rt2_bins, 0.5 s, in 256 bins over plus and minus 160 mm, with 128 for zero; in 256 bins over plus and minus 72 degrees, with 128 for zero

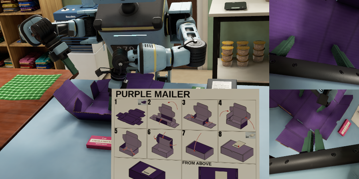R 566 -147 185, 4 49 -87, 60 68 41, 7. L 518 -7 17, 0 -26 -97, -100 0 0, 101. Base. Camera 1637 421 695, -85 -25 -47, -23 97 -10

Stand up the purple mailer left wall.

0 127 178 107 98 147 62 192 128 128 128 128 128 128 20 128 128 128
